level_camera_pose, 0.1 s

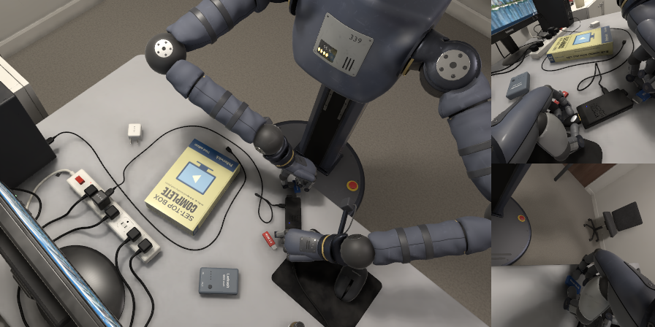R 213 1026 484, 0 95 -32, 99 5 15, 5, tips 17 32 106, 18 60 108, 6 45 63, -10 43 56, -22 41 51. L 194 1030 345, -3 94 35, 100 5 -5, 7, tips 18 -30 106, 18 -61 108, 6 -45 63, -10 -42 56, -22 -42 51. Base. Camera 1028, 6 88 48, 100 -7 0
R553756371500595468599505515005t500500500i500500500m500500500r500500500l500500500 L549757336497594535600505495007t500500500i500500500m500500500r500500500l500500500 B500500500

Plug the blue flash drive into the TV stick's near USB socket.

R553757371503596472599501514000t500503498i501493496 L549757336497594535600505495000t500498498i501505498l501501500
